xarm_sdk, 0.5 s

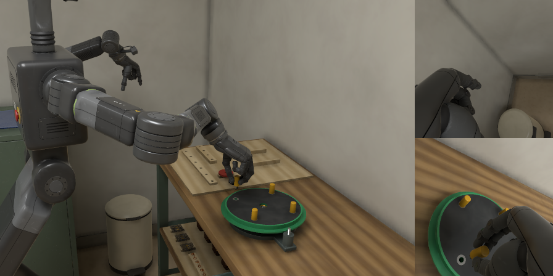R 432 -365 121, 0 -1 -100, 83 -55 1, 9, tips 15 34 124, 24 58 125, 7 58 125, -10 42 59, -21 40 54. L 398 435 222, 0 0 -100, -84 -54 0, 72, tips 15 12 123, 16 -106 124, 6 -44 74, -10 -40 66, -21 -39 59. Base. Camera -197 -1320 668, 45 82 -35, 88 -48 3
right.set_servo_cartesian([432.0, -365.2, 121.4, 179.6, 0.2, 56.6])
right.set_gripper_position(79)
right.move_thumb(14.7, 34.4, 124.3)
right.move_index(24.0, 58.3, 125.3)
right.move_middle(6.7, 58.4, 124.9)
right.move_ring(-9.6, 41.8, 59.1)
right.move_little(-21.4, 40.4, 53.6)
left.set_servo_cartesian([397.7, 435.3, 221.9, -179.9, 0.0, -57.6])
left.set_gripper_position(639)
left.move_thumb(15.1, 12.4, 122.9)
left.move_index(15.6, -105.8, 123.7)
left.move_middle(6.2, -43.7, 74.3)
left.move_ring(-9.8, -40.2, 66.3)
left.move_little(-21.2, -39.4, 59.3)
base.move(0.0, 0.0, 0.0)

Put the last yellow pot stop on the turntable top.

right.set_servo_cartesian([434.2, -364.2, 121.3, 179.9, -0.1, 56.6])
right.set_gripper_position(0)
right.move_thumb(15.6, 39.7, 123.3)
right.move_index(23.2, 54.4, 124.2)
right.move_middle(5.9, 57.1, 124.2)
right.move_ring(-9.7, 41.8, 59.6)
right.move_little(-21.0, 40.3, 53.8)
left.set_servo_cartesian([397.7, 435.3, 221.9, -180.0, 0.0, -57.6])
left.move_thumb(15.0, 12.6, 123.5)
left.move_index(14.8, -106.4, 123.2)
left.move_middle(6.2, -43.7, 74.4)
left.move_ring(-9.9, -40.3, 66.4)
left.move_little(-20.9, -39.4, 59.3)
base.move(0.0, -0.1, 0.0)
